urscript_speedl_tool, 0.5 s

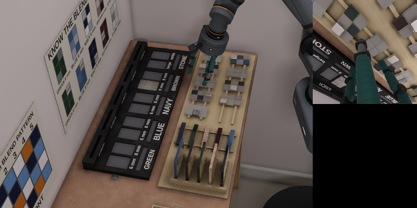R 90 1252 1428, -24 97 7, 94 25 -25, 70. Base. Camera 1309, -4 70 71, 100 6 0

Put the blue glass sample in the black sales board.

speedl(in_tool([0.002, 0.010, 0.034, 0.00, 0.00, 0.02]), a=5)
rq_move(116)
set_base([0.000, 0.000, 0.000])
